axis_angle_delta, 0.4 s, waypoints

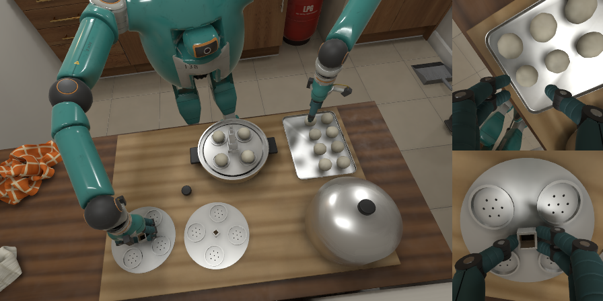R 643 -323 33, 0 0 -100, -13 99 0, 20, tips 0 -19 145, 12 18 146, -12 18 146. L 417 302 83, 0 0 -100, 77 -64 0, 46, tips 0 32 145, 12 -31 147, -12 -31 146. Base. Camera 887 -83 805, -50 8 -86, 27 96 -7

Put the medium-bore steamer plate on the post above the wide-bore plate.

right position: -1.4 2.4 6.3; rotation: -0.04 -0.01 -1.00 1.5; gripper: 0.5; thumb: 0.0 1.4 -0.6; index: 0.0 -1.1 -0.4; middle: 0.0 -1.1 -0.4
left position: 0.0 0.0 0.0; gripper: 4.5; thumb: 0.0 0.0 0.1; index: 0.0 0.0 0.0; middle: 0.0 0.0 0.0
